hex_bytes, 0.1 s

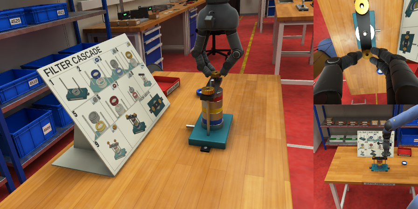R 153 237 742, 0 100 1, -86 0 51, 20, tips 0 -21 176, 15 22 179, -15 22 178. Base. Camera 1254, -4 41 91, 100 9 0

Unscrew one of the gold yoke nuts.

8057FB8007F3807729F73800800800800800800800800800800800800
